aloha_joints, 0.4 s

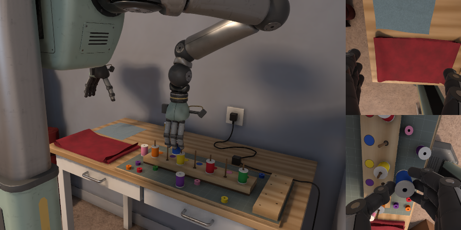R joints 86 40 -118 126 -66 -19 -22, 350 -178 140, -2 0 -100, -97 -25 2, 25, tips 0 -20 144, 23 16 146, 0 22 147, -23 17 145. L joints 102 55 -120 108 -68 0 -128, 480 319 213, 0 0 -100, 0 -100 0, 126, tips 0 76 145, 23 -74 147, 0 -74 147, -23 -74 147. Torso joints 825. Base. Camera -423 -632 501, 82 50 -28, 53 -85 3
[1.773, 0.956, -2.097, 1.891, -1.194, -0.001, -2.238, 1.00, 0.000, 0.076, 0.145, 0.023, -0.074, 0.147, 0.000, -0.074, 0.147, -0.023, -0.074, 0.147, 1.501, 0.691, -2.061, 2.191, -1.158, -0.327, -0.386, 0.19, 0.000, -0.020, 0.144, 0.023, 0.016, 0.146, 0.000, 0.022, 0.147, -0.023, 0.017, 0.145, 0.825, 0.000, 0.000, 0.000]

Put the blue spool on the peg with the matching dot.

[1.770, 0.956, -2.098, 1.889, -1.191, -0.002, -2.239, 1.00, 0.000, 0.076, 0.145, 0.023, -0.074, 0.147, 0.000, -0.074, 0.147, -0.023, -0.074, 0.147, 1.546, 0.835, -2.046, 2.137, -1.167, -0.235, -0.349, 0.08, 0.000, -0.016, 0.143, 0.023, 0.016, 0.145, 0.000, 0.014, 0.145, -0.023, 0.016, 0.145, 0.826, 0.000, 0.000, 0.000]
